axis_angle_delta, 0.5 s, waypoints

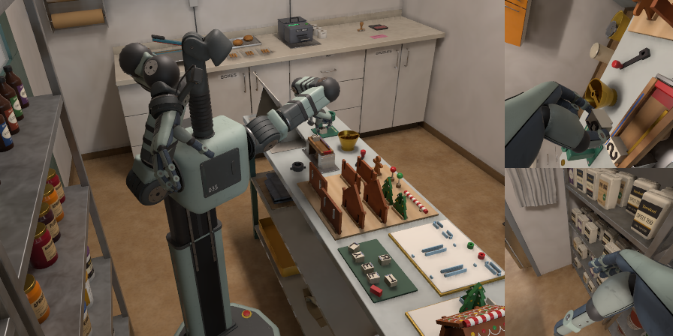R 482 -285 624, 60 29 -74, 26 -95 -16, 81, tips 13 -10 103, 18 89 104, 3 90 105, -11 90 102. L -95 699 146, -23 16 -96, -40 -92 -6, 18, tips 13 -19 104, 13 -60 105, 6 -38 52, -8 -35 47. Base. Camera 1103 -620 1048, -68 52 -53, 63 77 -6

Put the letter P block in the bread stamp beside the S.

right position: 0.0 0.0 0.0; rotation: 0.45 -0.88 -0.15 0.1
left position: -2.2 0.0 -2.7; rotation: -0.98 0.12 -0.14 2.8; gripper: 0.2; thumb: 0.1 -1.6 -0.5; index: 0.2 1.6 -0.4; middle: 0.0 0.0 0.0; ring: 0.0 0.0 0.0
base: 0.0 0.0 0.0
